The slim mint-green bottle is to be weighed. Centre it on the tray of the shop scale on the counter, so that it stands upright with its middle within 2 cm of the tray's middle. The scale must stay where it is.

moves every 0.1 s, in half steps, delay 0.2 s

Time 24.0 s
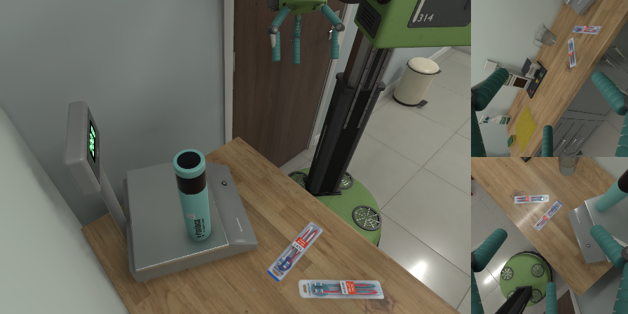C548 R532571375505582443412476459102e501540469 L648595357419538455473544586102e696625430

hold
R491500494500504500500
R478502481501510502500
R453502462503522501500
R428502440506534501500
R407502423506544501500
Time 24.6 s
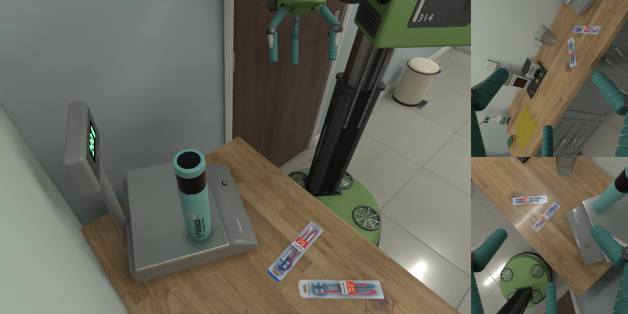C548 R528572371500583444409476465102e500539467 L648595357419538455473544586102e696625430

R397502415506550501500
R393502413506552501500
R394500414506552501500
R394502414505550504500
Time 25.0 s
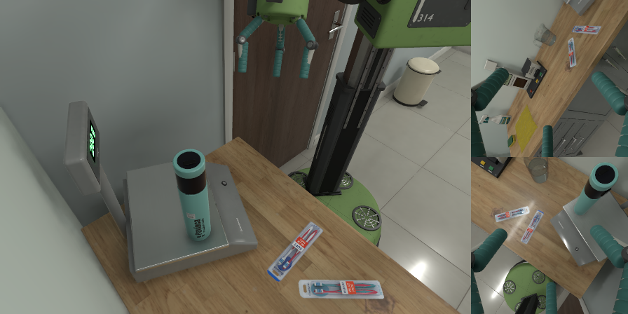C548 R514572359488584448404477486102e497538453 L648595357419538455473544586102e696625430

R394506414505550504500
R400514420505548504500
R410520428504546502500
R432526445504538502500
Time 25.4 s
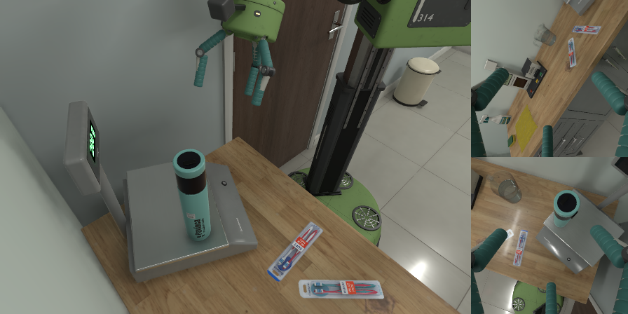C548 R497572346473586456404476512102e494546434 L648595357419538455473544586102e696625430

R455528465502528503500
R476522482501516502500
hold
hold
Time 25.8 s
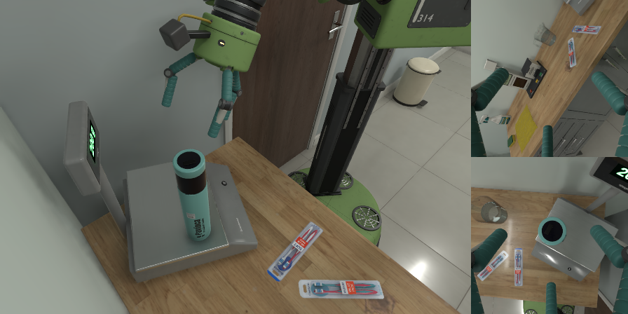C548 R487577338465587464407475529102e495554423 L648595357419538455473543586102e696625430

hold
hold
R498514497502500499500
R497530495
R493556493505500497500
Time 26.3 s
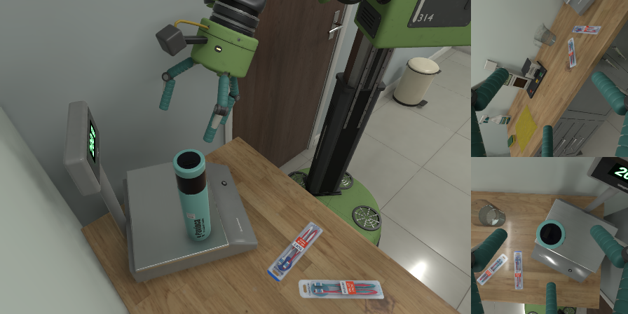C548 R487578338465586464408475529102e495555422 L648595357419538455473544586102e696625430

R489576491506500494500
R485592488507500493500
R487594487507500493500
R488586489507500493500
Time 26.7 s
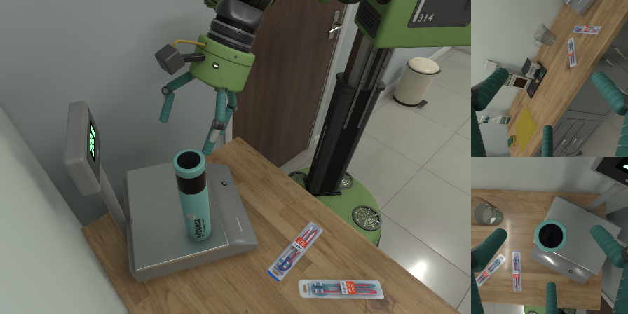C548 R485588336468588466407477529102e495556423 L648595357419538455473544586102e696625430

R492572491506500494500
R493552493
R495536496503500498500
hold
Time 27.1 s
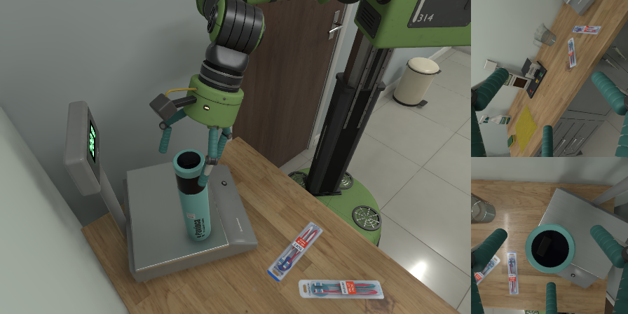C548 R483601335471591470406479528102e496558421 L648595357419538455473544586102e696625430

hold
hold
R500500500500500500460
R500500500500500500460
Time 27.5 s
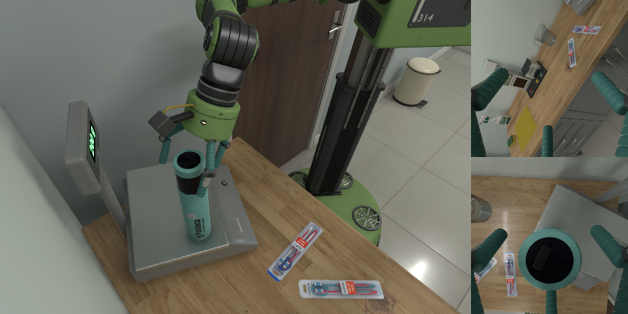C548 R483604334471591471406479528102e496559421 L648595357419538455473544586102e696625430

R500500500500500500460
R500500500500500500460
R500500500500500500460
R500500500500500500490
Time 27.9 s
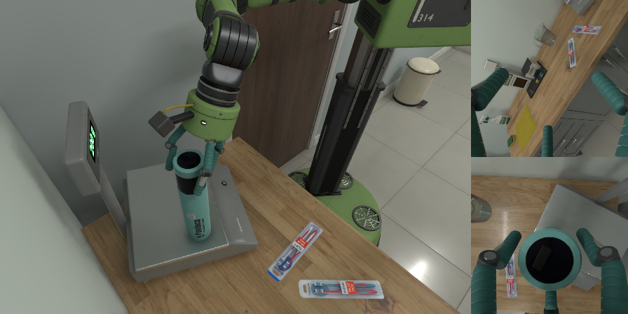C548 R483604334471591471406479528059e496559421 L648595357419538455473544586102e696625430

R500500500500500500490
R500500500500500500490
hold
hold
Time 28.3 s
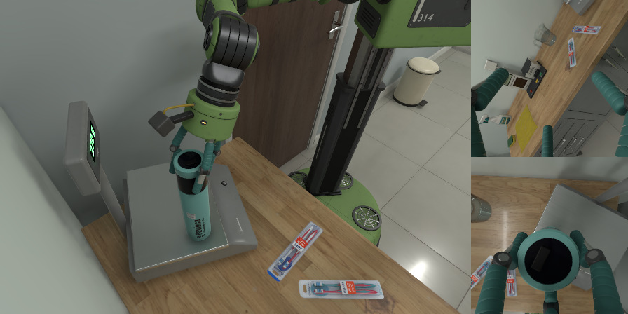C548 R483604334471591471406479528059e496559421 L648595357419538455473544586102e696625430

hold
hold
R500492500
R500484500
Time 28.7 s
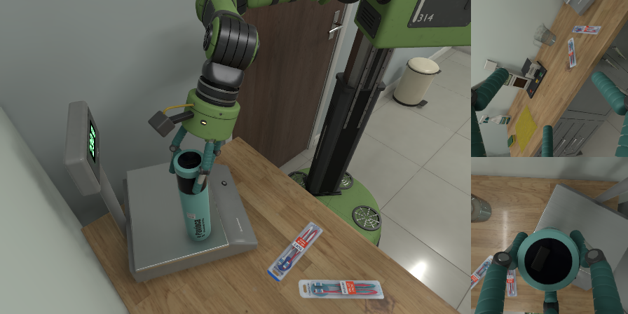C548 R483604334471591471406479528059e496559421 L648595357419538455473544586102e696625430

R499476498
R500474500
R500480500
hold
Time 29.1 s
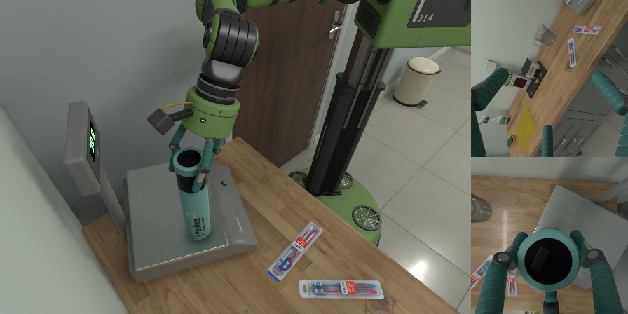C548 R483602334471591471406479528058e496559420 L648595357419538456473544586102e696625430

hold
hold
hold
R492498510
R480496523
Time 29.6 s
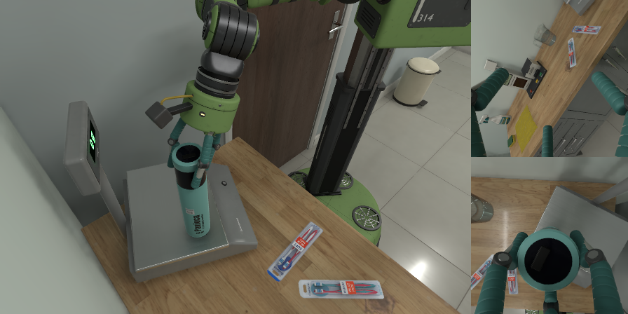C548 R483600334471591471406479528058e496559420 L648595357419538455473544586102e696625430

R456496546
R439496567
R427500578e491426576
R430504578e498430572
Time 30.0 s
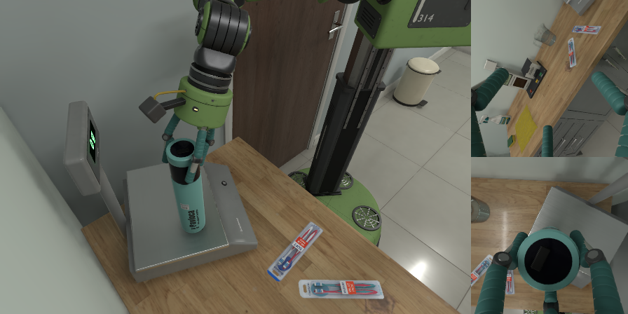C548 R478600340471591471406479528058e495553427 L648595357419538456473543586102e696625430

R443508562
R460512544
R477514523
R491516511
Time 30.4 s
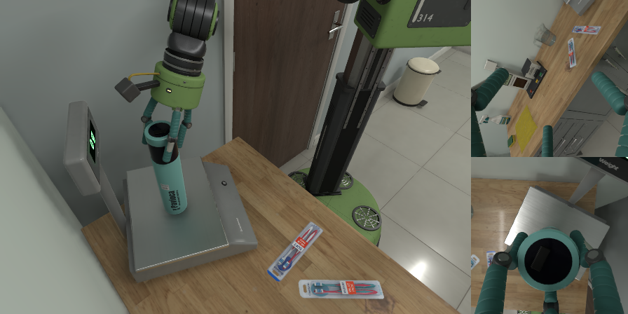C548 R467601351471591470406480528058e494543437 L648595357419538455473544586102e696625430

R498514504
R501512502
hold
hold
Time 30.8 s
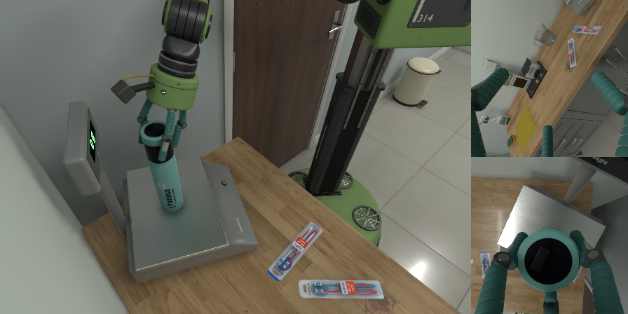C548 R466603352471591471406479528058e494542437 L648595357419538456473544586102e696625430

hold
R502502499500500500540
R502502499500500500540
R500500500500500500540
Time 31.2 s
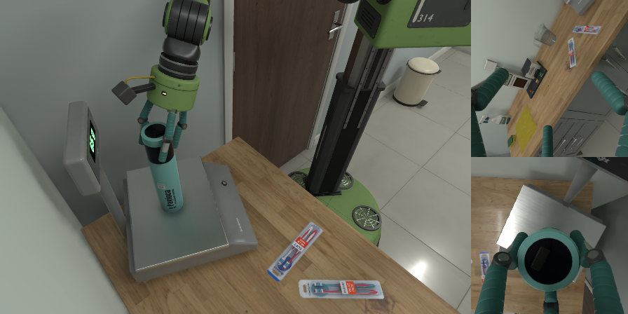C548 R466604352471591471406479528061e494543437 L648595357419538455473544586102e696625430

R500500500500500500523
hold
hold
R501490502498500501500
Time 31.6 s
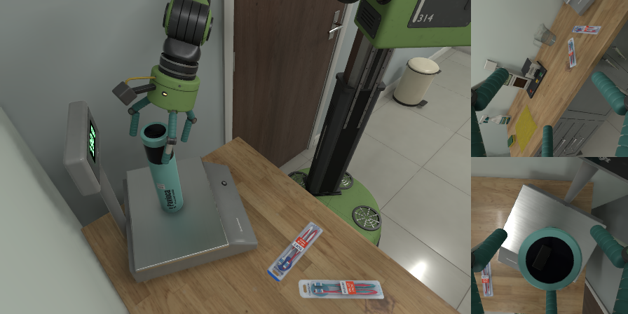C548 R466604352471591471406479528102e494543437 L648595357419538455473544586102e696625430

R505474504497500502500
R512446511493500507500
R523414523488500511500
R535398537486500514500
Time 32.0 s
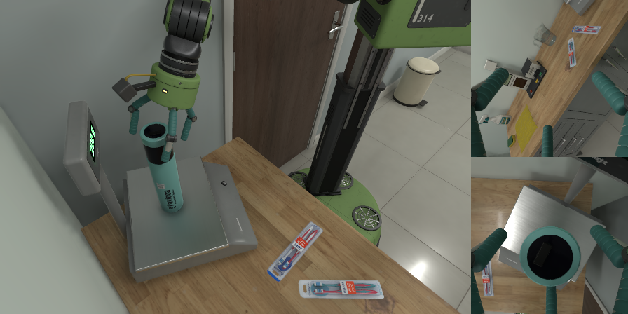C548 R467601353470590469406479528102e495541439 L648595357419538456473544586102e696625430

R548396550486500514500
R552416552487500513500
R545444545489500509500
R530470530
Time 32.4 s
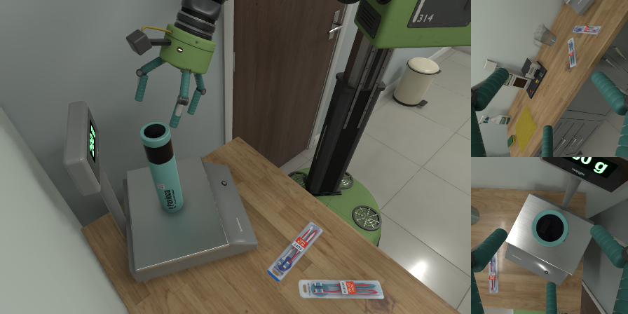C548 R474583360462584461409473531102e498530451 L648595357419538455473544586102e696625430

hold
R503496505500500500500
hold
hold
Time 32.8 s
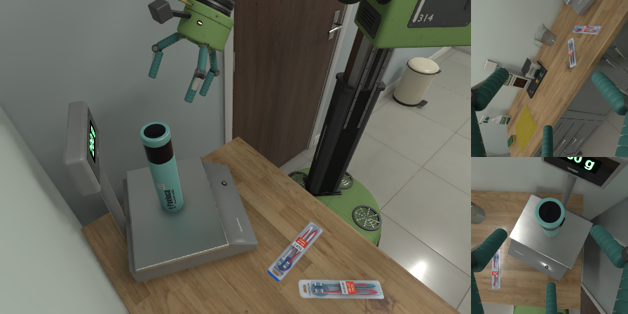C548 R477580363461583460409472531102e500527456 L648595357419538456473544586102e696625430

hold
hold
hold
hold
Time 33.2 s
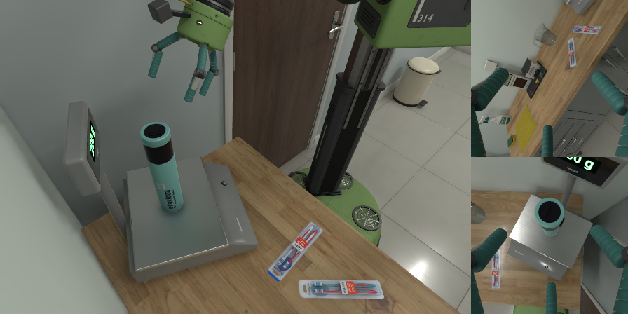C548 R477580363461583460409472531102e500527456 L648595357419538455473544586102e696625430

hold
hold
hold
hold
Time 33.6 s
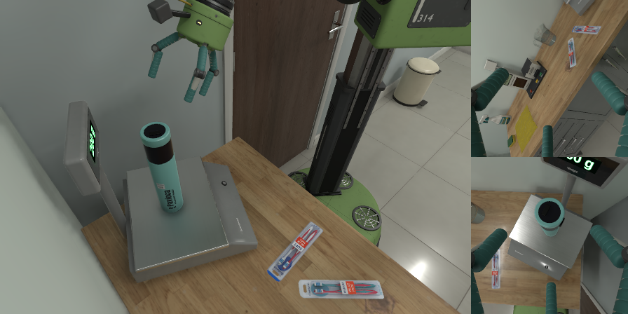C548 R477580363461583460409472531102e500527456 L648595357419538455473544586102e696625430

hold
hold
hold
hold
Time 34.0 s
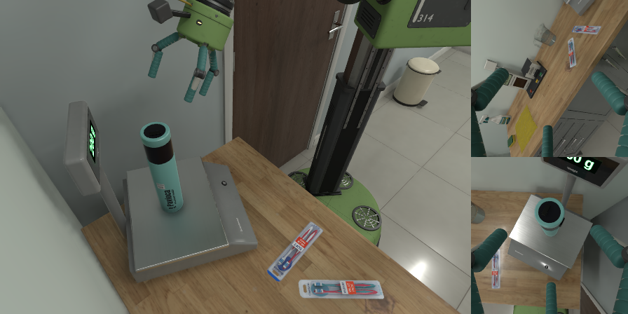C548 R477580363461583460409472531102e500527456 L648595357419538455473544586102e696625430

done
